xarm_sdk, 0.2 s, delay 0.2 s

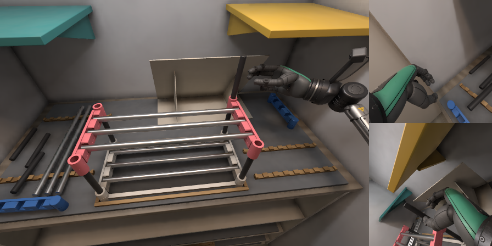R 518 -252 276, 0 100 -3, 100 0 -1, 28, tips 15 25 124, 24 68 126, 6 68 125, -10 40 64, -22 40 57. L 304 518 151, 29 11 -95, -24 -95 -18, 27, tips 15 -26 124, 23 -67 125, 6 -68 125, -10 -40 66, -22 -39 59. Base. Head -6 40. Camera 112 -9 507, 72 -8 -69, -10 -99 1
right.set_servo_cartesian([517.6, -252.3, 276.3, -168.5, -88.3, 78.7])
right.set_gripper_position(245)
right.move_thumb(15.0, 25.4, 124.3)
right.move_index(24.2, 68.1, 125.8)
right.move_middle(6.0, 68.1, 125.3)
right.move_ring(-9.8, 40.1, 64.0)
right.move_little(-22.1, 39.6, 57.4)
left.set_servo_cartesian([304.5, 518.1, 151.2, -169.2, -14.4, -17.1])
left.set_gripper_position(235)
left.move_thumb(14.8, -26.1, 123.8)
left.move_index(23.2, -67.2, 125.0)
left.move_middle(6.5, -68.1, 124.9)
left.move_ring(-10.1, -39.9, 65.8)
left.move_little(-21.6, -39.1, 59.2)
base.move(0.0, 0.0, 0.0)
head.move(-5.8, 40.0)

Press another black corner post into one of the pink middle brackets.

right.set_servo_cartesian([518.2, -252.1, 275.7, -166.5, -88.3, 76.8])
right.move_thumb(15.0, 25.5, 124.6)
right.move_index(24.2, 68.2, 125.8)
right.move_middle(6.0, 68.2, 125.3)
right.move_ring(-9.8, 40.0, 65.9)
right.move_little(-21.1, 39.6, 59.0)
left.set_servo_cartesian([346.4, 500.8, 94.3, -174.2, -9.7, -2.9])
left.set_gripper_position(236)
left.move_thumb(14.9, -25.9, 123.9)
left.move_little(-21.4, -39.2, 59.2)
